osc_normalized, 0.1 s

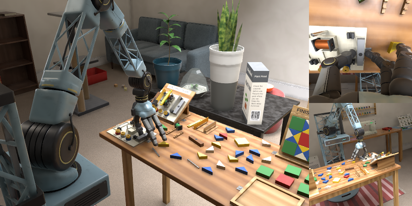R 610 203 33, 0 -4 -100, -1 -100 4, 26, tips 0 -26 176, 30 106 171, 0 23 178, -30 106 171. Base. Camera -212 -713 754, 64 65 -41, 71 -71 -2

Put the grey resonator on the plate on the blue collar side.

[0.023, -0.008, 0.057, 0.000, 0.000, 0.000, 0.60, 0.000, -0.012, 0.000, 0.000, 0.024, -0.019, 0.000, 0.013, 0.001, 0.000, 0.025, -0.019, 0.000, 0.000, 0.000]
